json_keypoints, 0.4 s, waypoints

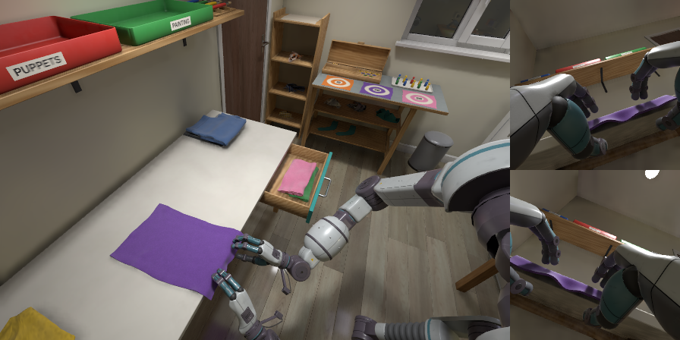R 654 -58 785, 95 23 -20, 20 -1 98, 56, tips 21 20 153, 30 97 155, 6 96 154. L 654 67 786, 91 -37 -19, -21 -1 -98, 56, tips 21 -20 153, 30 -96 155, 6 -96 155. Base. Camera 434 352 1649, 28 -68 -68, -91 -41 4
{"right": {"points": [539.6, -85.9, 808.7, 646.2, -57.9, 747.9, 661.8, -58.9, 822.3], "thumb": [21.1, 20.0, 153.2], "index": [29.9, 96.6, 154.5], "middle": [5.5, 96.3, 154.5]}, "left": {"points": [544.6, 111.2, 809.5, 645.7, 66.9, 748.7, 661.9, 67.4, 823.4], "thumb": [21.3, -19.6, 153.1], "index": [29.9, -96.5, 154.7], "middle": [6.2, -96.3, 154.6]}, "base": [0.0, 0.0, 0.000]}

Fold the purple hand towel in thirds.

{"right": {"points": [556.2, -120.1, 806.6, 666.7, -104.5, 748.3, 680.1, -105.1, 823.3], "thumb": [21.1, 20.2, 153.3], "index": [29.9, 96.2, 154.5], "middle": [5.5, 96.2, 154.5]}, "left": {"points": [553.8, 121.1, 807.7, 663.9, 103.7, 749.0, 677.5, 104.5, 824.5], "thumb": [21.9, -19.2, 153.1], "index": [29.9, -96.6, 154.6], "middle": [6.1, -95.6, 154.6]}, "base": [0.0, 0.1, 0.000]}
